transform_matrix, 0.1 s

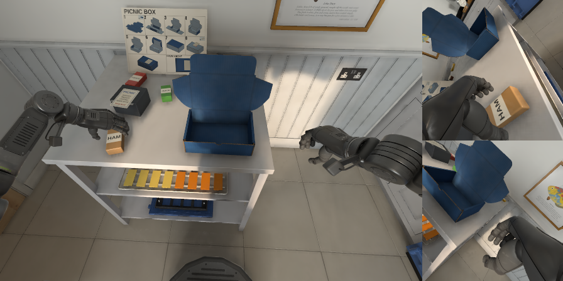R 417 -262 1002, 20 7 -98, 93 30 21, 29, tips 15 25 124, 21 69 125, 4 69 125, -12 69 122, -27 72 109. L 529 393 913, 25 8 -97, -29 96 0, 84, tips 15 3 124, 21 -96 125, 4 -96 125, -12 -97 122, -27 -94 107. Base. Head 3 51. Camera 67 4 1475, 63 3 -78, 5 -100 0
right matrix: -0.307 0.931 0.199 0.417 0.952 0.300 0.066 -0.262 0.002 0.210 -0.978 1.002; gripper: 0.029; thumb: 0.015 0.025 0.124; index: 0.021 0.069 0.125; middle: 0.004 0.069 0.125; ring: -0.012 0.069 0.122; little: -0.027 0.072 0.109
left matrix: -0.926 -0.286 0.248 0.529 -0.276 0.958 0.076 0.393 -0.259 0.002 -0.966 0.913; gripper: 0.084; thumb: 0.015 0.003 0.124; index: 0.021 -0.096 0.125; middle: 0.004 -0.096 0.125; ring: -0.012 -0.097 0.122; little: -0.027 -0.094 0.107
base: 0.000 0.000 0.000
head: 0.048 0.890

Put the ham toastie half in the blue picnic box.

right matrix: -0.307 0.931 0.200 0.417 0.952 0.300 0.066 -0.262 0.002 0.211 -0.978 1.002; thumb: 0.014 0.025 0.124; index: 0.021 0.068 0.126
left matrix: -0.926 -0.286 0.246 0.528 -0.276 0.958 0.076 0.393 -0.258 0.002 -0.966 0.886; middle: 0.004 -0.097 0.125; little: -0.028 -0.097 0.106
